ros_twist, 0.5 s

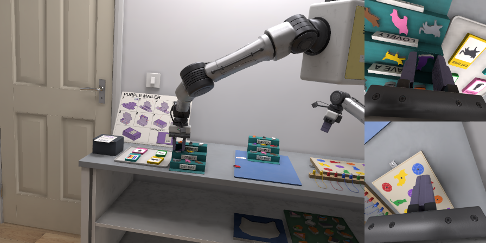R 307 -327 936, 23 15 -96, 53 -85 -1, 0. L 473 430 844, -3 2 -100, 54 84 0, 30. Base. Camera -807 1117 1250, 86 -47 -19, -46 -88 7

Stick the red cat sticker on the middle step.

right_twist: {linear: {x: 0.000, y: 0.000, z: 0.000}, angular: {x: 0.00, y: 0.00, z: 0.00}}
right_gripper: {position: 0.001}
left_twist: {linear: {x: -0.121, y: -0.071, z: 0.041}, angular: {x: 0.00, y: -0.02, z: 0.90}}
left_gripper: {position: 0.049}
cmd_vel: {linear: {x: 0.000, y: 0.000}, angular: {z: 0.000}}
